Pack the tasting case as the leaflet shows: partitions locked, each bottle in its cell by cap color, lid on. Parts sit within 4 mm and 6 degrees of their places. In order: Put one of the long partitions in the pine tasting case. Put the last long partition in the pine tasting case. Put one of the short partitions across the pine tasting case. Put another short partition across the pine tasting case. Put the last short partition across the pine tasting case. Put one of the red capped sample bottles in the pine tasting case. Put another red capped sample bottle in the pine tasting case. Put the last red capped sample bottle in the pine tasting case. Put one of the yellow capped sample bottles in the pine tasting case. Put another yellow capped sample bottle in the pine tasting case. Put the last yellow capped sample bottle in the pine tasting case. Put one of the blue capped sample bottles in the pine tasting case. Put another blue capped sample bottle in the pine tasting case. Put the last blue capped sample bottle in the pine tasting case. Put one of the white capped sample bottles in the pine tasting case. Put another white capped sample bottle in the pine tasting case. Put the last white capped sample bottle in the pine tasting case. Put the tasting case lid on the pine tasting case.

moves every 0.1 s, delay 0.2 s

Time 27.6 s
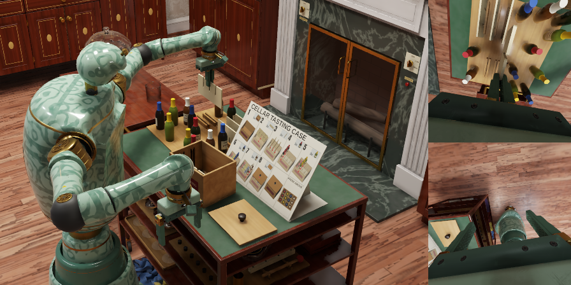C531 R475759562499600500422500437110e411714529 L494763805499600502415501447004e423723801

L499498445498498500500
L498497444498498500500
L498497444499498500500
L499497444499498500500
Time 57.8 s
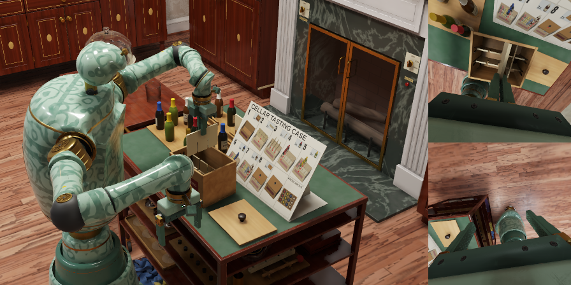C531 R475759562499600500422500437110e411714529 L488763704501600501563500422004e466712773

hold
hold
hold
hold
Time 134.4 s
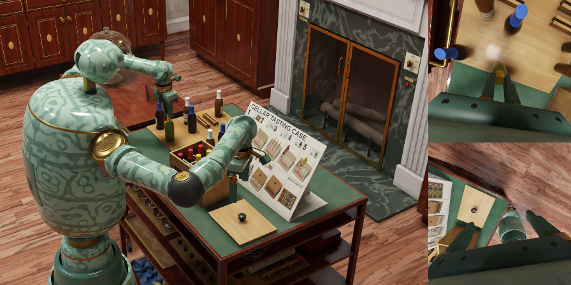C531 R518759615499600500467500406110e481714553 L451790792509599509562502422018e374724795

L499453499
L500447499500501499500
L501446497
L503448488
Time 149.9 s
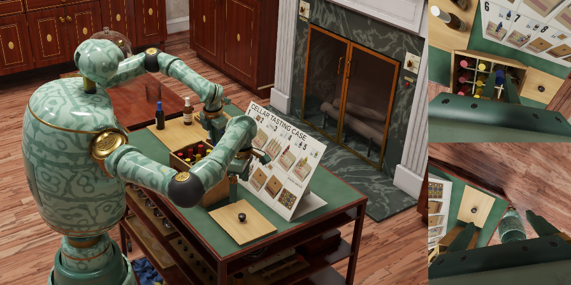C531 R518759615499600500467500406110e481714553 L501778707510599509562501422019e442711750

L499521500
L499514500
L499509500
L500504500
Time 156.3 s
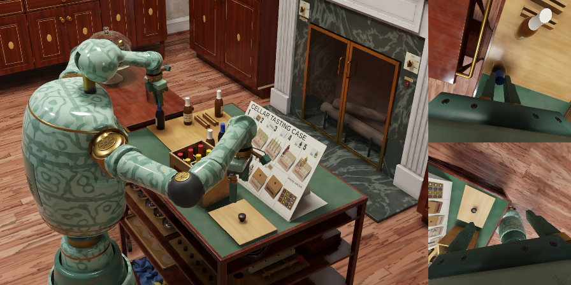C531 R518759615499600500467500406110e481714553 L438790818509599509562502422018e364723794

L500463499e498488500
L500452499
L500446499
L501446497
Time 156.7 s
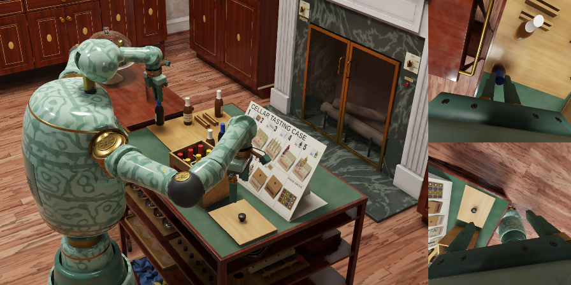C531 R518759615499600500467500406110e481714553 L438779818508599509562502422018e363719794

L505449489500501499500
L510455478
L516469465
L520483455
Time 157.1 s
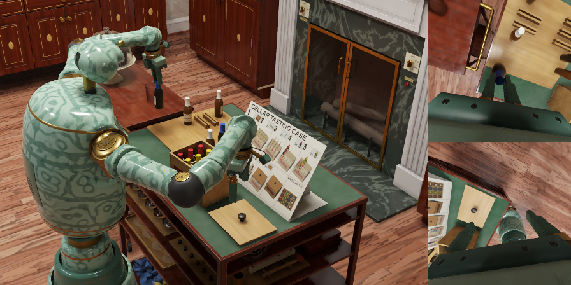C531 R518759615499600500467500406110e481714553 L439758815509599509562501422018e364714794

L521492451
L522495450e520486498
L522496450
L522496449500500500500
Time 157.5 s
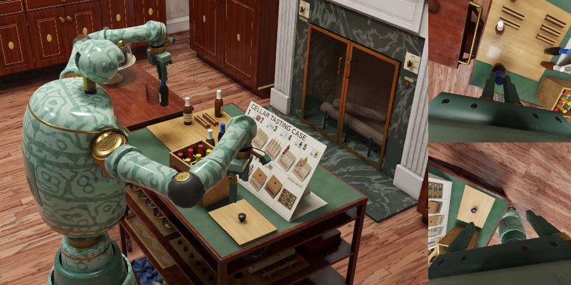C531 R518759615499600500467500406110e481714553 L448752797509599509562502422018e372709794

L521497449
L522496449
L522496450
L522496450
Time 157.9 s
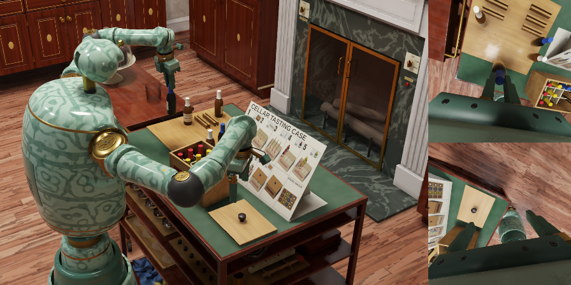C531 R518759615499600500467500406110e481714553 L457751776509599510562502422018e384703791

L522496450
L522496449
L522496449
L521496450
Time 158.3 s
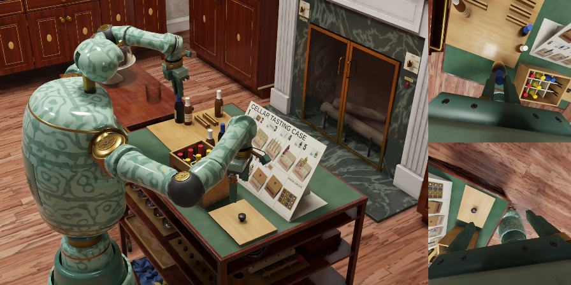C531 R518759615499600500467500406110e481714553 L467749755510599510562502422018e400696785

L521496450
L522496450
L522496450
L522496450
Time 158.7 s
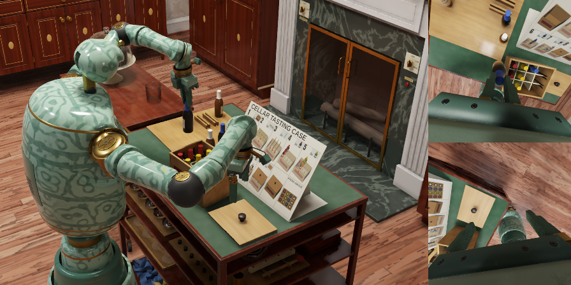C531 R518759615499600500467500406110e481714553 L476748734510599510562501422018e416691773

L522496450
L521496451
L519498457
L516502464
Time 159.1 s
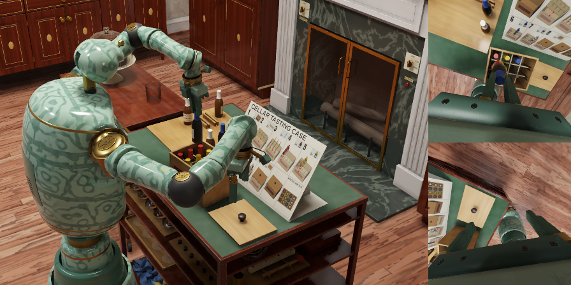C531 R518759615499600500467500406110e481714553 L485747713510599510562501422018e430687757

L510509477
L505513489
L502511497
L500507500
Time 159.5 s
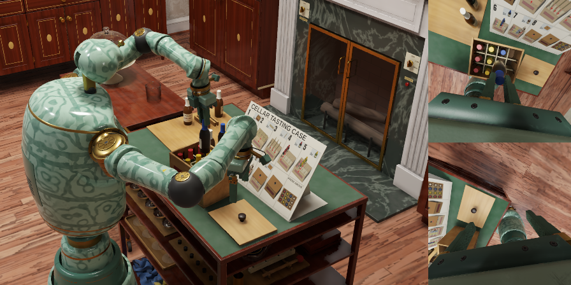C531 R518759615499600500467500406110e481714553 L491750700510599510562501422018e436689748

L500503500500499500500
L500501500
L499500500
hold
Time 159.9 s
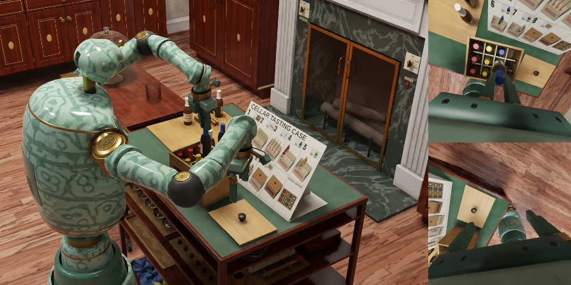C531 R518759615499600500467500406110e481714553 L492753700510599509563501422018e436690748

hold
hold
L500504500
L500510499499501499500
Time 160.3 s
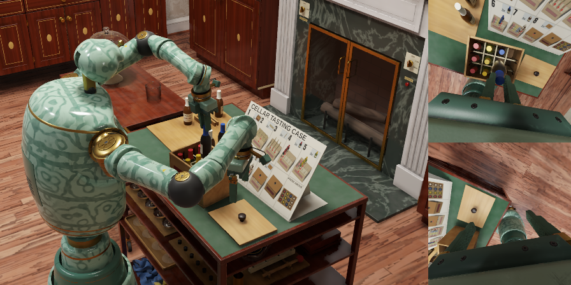C531 R518759615499600500467500406110e481714553 L491753700510599509563501422018e436690748

L500513499
L500513500500500500500
L499518500e505514502
L499523499e505517504
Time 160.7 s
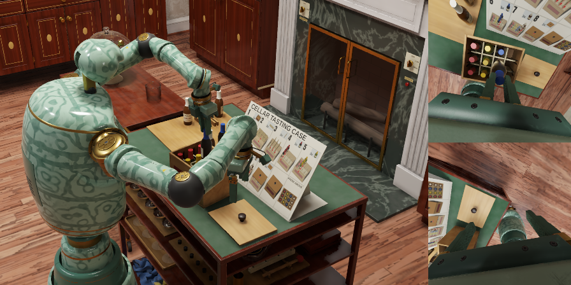C531 R518759615499600500467500406110e481714553 L492759700511599509562500422018e437693749

L500521500e504513503
L499516500
L498514500
L499514500
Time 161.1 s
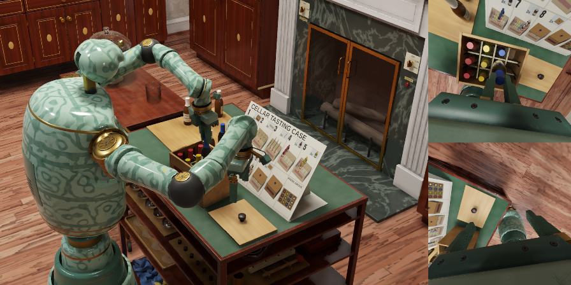C531 R518759615499600500467500406110e481714553 L492767700511599509562500422018e439699749

L500519500
L499525500
L499530500
L499531500
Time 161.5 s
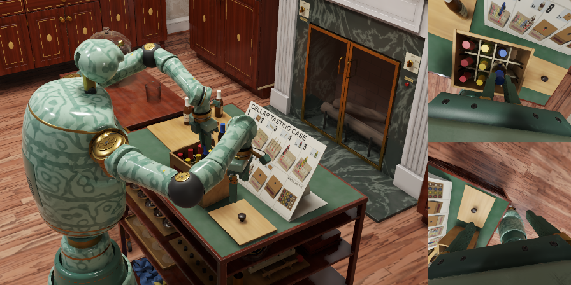C531 R518759615499600500467500406110e481714553 L492776699511599509562500422018e441704750

L500527500
L500520500
L499514500
L499509500
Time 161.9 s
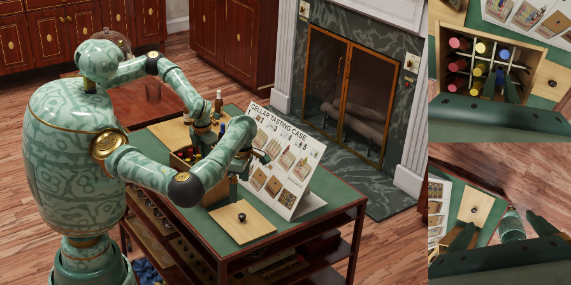C531 R518759615499600500467500406110e481714553 L492788699511599508562500421018e442712749

L499504499
hold
hold
hold
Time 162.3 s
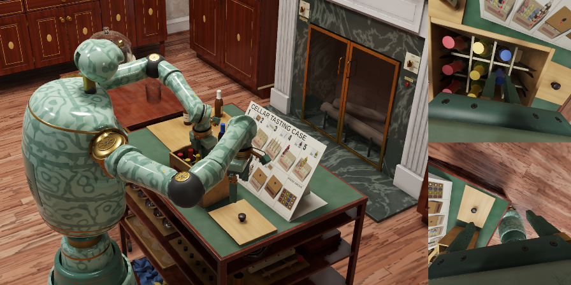C531 R518759615499600500467500406110e481714553 L492790699511599509562500421018e443713749

L500499500500500500500
hold
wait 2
L499500500500500500510
L499500500500500500503
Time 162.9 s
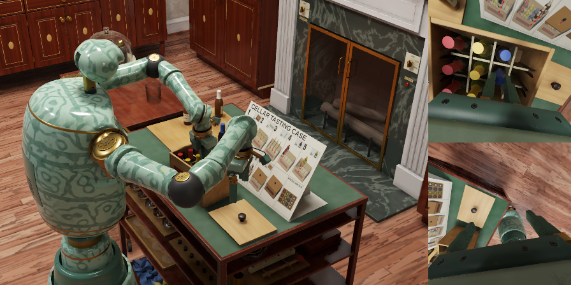C531 R518759615499600500467500406110e481714553 L492790699511599509562500421018e443713749

L499496500
L499487500
L499475499
L499462499
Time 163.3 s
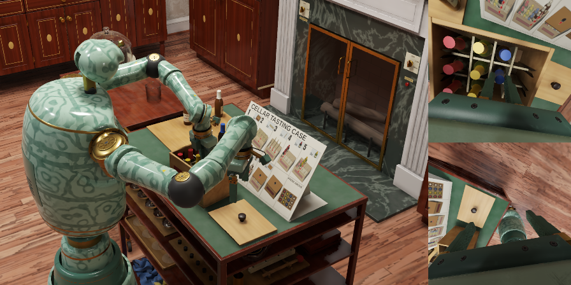C531 R518759615499600500467500406110e481714553 L492788699511599509562500421021e443712749

L500458506499501500515
L504463520499503500500
L508476535500505500500
L511490545500506500500
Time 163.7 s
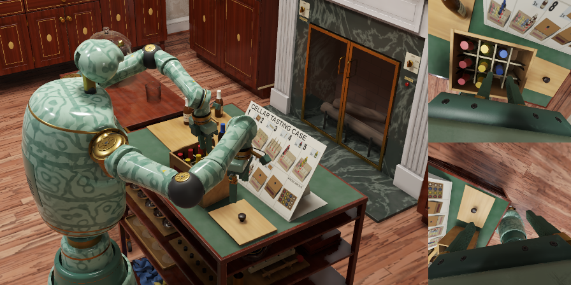C531 R518759615499600500467500406110e481714553 L492772703511599508560499420036e439703752

L512500550500508501500
L512504552501510501500
L512504552501510500500
L512504551501510500500
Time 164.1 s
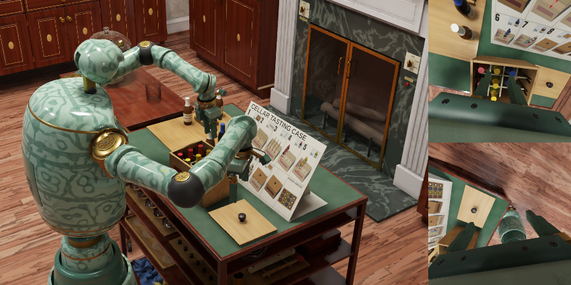C531 R518759615499600500467500406110e481714553 L497771723511599507551500414036e433706763

L512504551501511500500
L512504552500511499500
L512504551500510499500
L512503550501509500500
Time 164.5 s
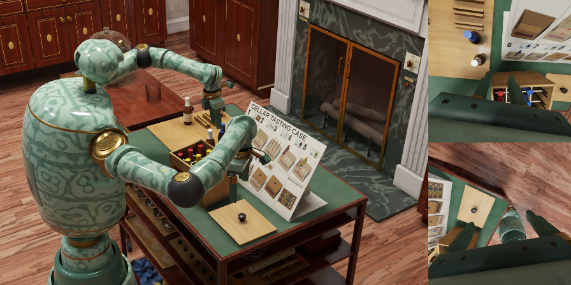C531 R518759615499600500467500406110e481714553 L502773745511599506537501407036e429713770

L511504547501508500500
L509507540501507499500
L507510531501504499500
L505513517
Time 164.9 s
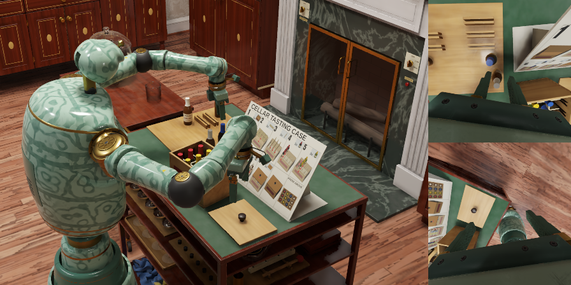C531 R518759615499600500467500406110e481714553 L507775765511599505525502403036e428718771

L503514506
L501510501
L500506500
L499503500
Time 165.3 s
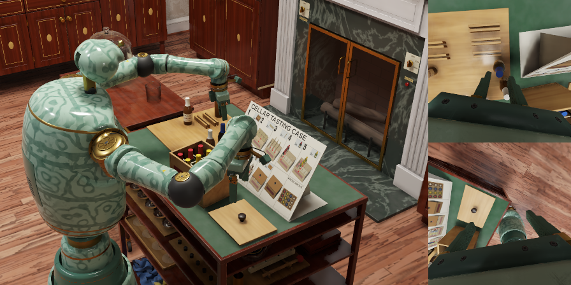C531 R518759615499600500467500406110e481714553 L508780770512599505524502403036e429722771

hold
hold
hold
L499508498500501500500
L499518498
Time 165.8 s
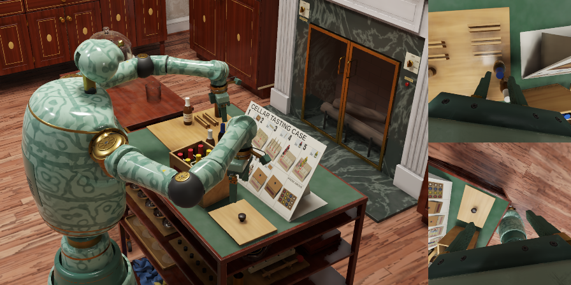C531 R518759615499600500467500406110e481714553 L508781770512599505524502403036e429722771

L499522498
L499519500
L499511500
hold
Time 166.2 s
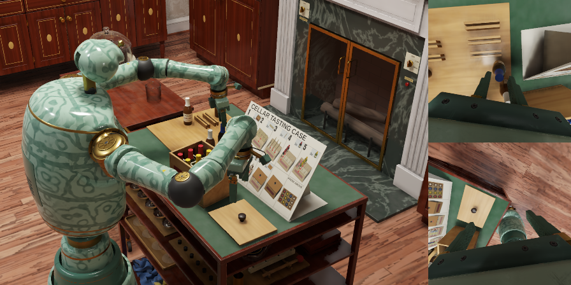C531 R518759615499600500467500406110e481714553 L508788769512599505523502403036e429727771

hold
L500500500500500500464
hold
hold
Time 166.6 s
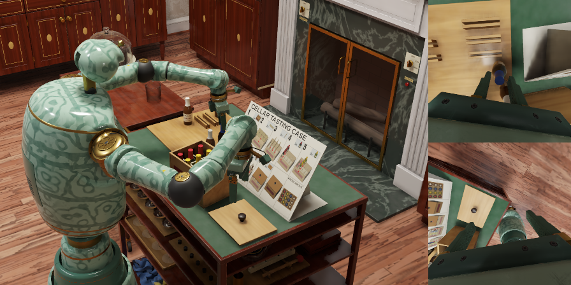C531 R518759615499600500467500406110e481714553 L508790769512599505523502403034e429727771

hold
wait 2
L499489499
L499478499
L500463500
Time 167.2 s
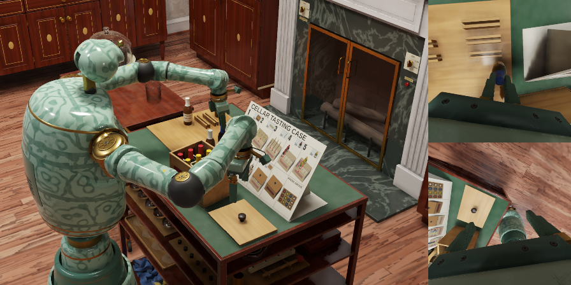C531 R518759615499600500467500406110e481714553 L508790769512599505523502403018e429727771

L499453499e500474500
L499446499e501469498
L499446498
L496449490
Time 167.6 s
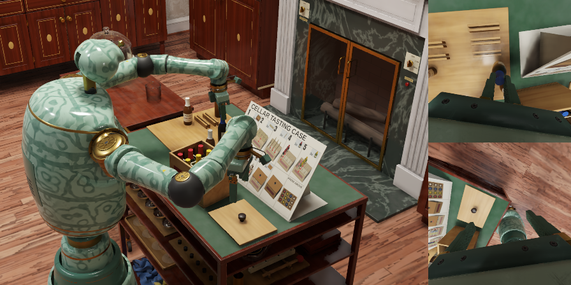C531 R518759615499600500467500406110e481714553 L508774769512599505523502403018e428717771

L493454479499499500500
L488467465500496500500
L484481455500494500500
L482490450500492500500
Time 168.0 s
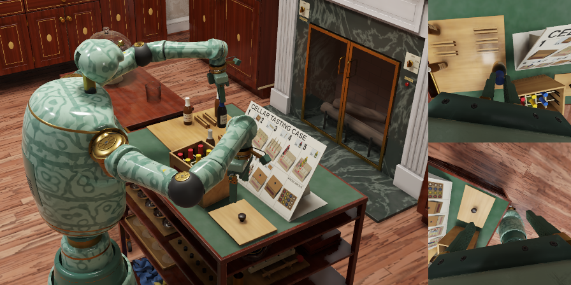C531 R518759615499600500467500406110e481714553 L506754763512599505525502403018e427706770

L482493449499491500500
L482495448499490500500
L482495448500490501500
L482495448500490501500
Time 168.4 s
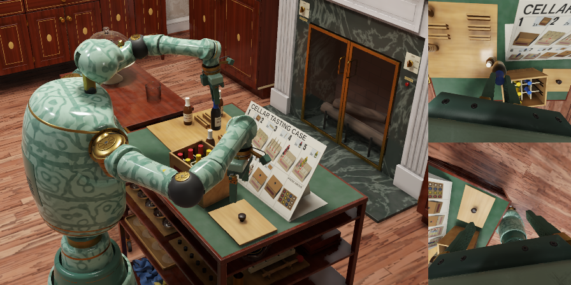C531 R518759615499600500467500406110e481714553 L499751743512599506536501407018e426699769

L482495448500490500500
L482495448499490500500
L482495449499490500500
L482495449500491500500
